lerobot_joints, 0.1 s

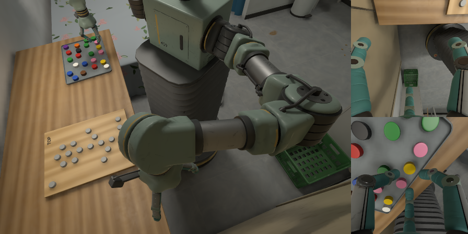R joints 83 122 -100 112 -118 88 -9, 134 -616 854, 0 0 -100, -90 44 1, 41, tips 0 -29 147, 24 14 146, -24 14 147. L joints 118 51 -103 92 -114 121 -92, 497 327 1077, 0 0 -100, 0 -100 0, 142, tips 0 82 147, 71 -41 147, -71 -41 147. Torso joints 331. Base. Camera 557 441 1574, -37 -37 -85, -66 75 -4
{"right_j1.pos": 82.7, "right_j2.pos": 121.6, "right_j3.pos": -100.0, "right_j4.pos": 112.2, "right_j5.pos": -118.1, "right_j6.pos": 87.7, "right_j7.pos": -9.2, "right_grip.pos": 29, "right_thumb_x.pos": 0.0, "right_thumb_y.pos": -28.8, "right_thumb_z.pos": 146.7, "right_index_x.pos": 24.2, "right_index_y.pos": 14.3, "right_index_z.pos": 146.2, "right_middle_x.pos": -24.3, "right_middle_y.pos": 14.1, "right_middle_z.pos": 146.7, "left_j1.pos": 117.8, "left_j2.pos": 51.0, "left_j3.pos": -103.3, "left_j4.pos": 91.8, "left_j5.pos": -114.2, "left_j6.pos": 121.4, "left_j7.pos": -91.7, "left_grip.pos": 100, "left_thumb_x.pos": 0.0, "left_thumb_y.pos": 82.0, "left_thumb_z.pos": 146.6, "left_index_x.pos": 71.1, "left_index_y.pos": -41.0, "left_index_z.pos": 146.5, "left_middle_x.pos": -71.1, "left_middle_y.pos": -41.1, "left_middle_z.pos": 146.5, "t1.pos": 331.1, "forward.pos": 0.0, "left.pos": 0.0, "turn_left.pos": 0.0}

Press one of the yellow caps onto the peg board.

{"right_j1.pos": 82.7, "right_j2.pos": 121.7, "right_j3.pos": -100.9, "right_j4.pos": 111.3, "right_j5.pos": -117.8, "right_j6.pos": 86.5, "right_j7.pos": -10.7, "right_grip.pos": 29, "right_thumb_x.pos": 0.0, "right_thumb_y.pos": -28.9, "right_thumb_z.pos": 146.7, "right_index_x.pos": 24.7, "right_index_y.pos": 14.5, "right_index_z.pos": 147.1, "right_middle_x.pos": -24.7, "right_middle_y.pos": 14.5, "right_middle_z.pos": 147.1, "left_j1.pos": 117.8, "left_j2.pos": 51.0, "left_j3.pos": -103.3, "left_j4.pos": 91.8, "left_j5.pos": -114.2, "left_j6.pos": 121.3, "left_j7.pos": -91.7, "left_grip.pos": 100, "left_thumb_x.pos": 0.0, "left_thumb_y.pos": 82.0, "left_thumb_z.pos": 146.6, "left_index_x.pos": 71.1, "left_index_y.pos": -41.0, "left_index_z.pos": 146.5, "left_middle_x.pos": -71.1, "left_middle_y.pos": -41.1, "left_middle_z.pos": 146.5, "t1.pos": 331.1, "forward.pos": 0.1, "left.pos": 0.1, "turn_left.pos": 0.0}
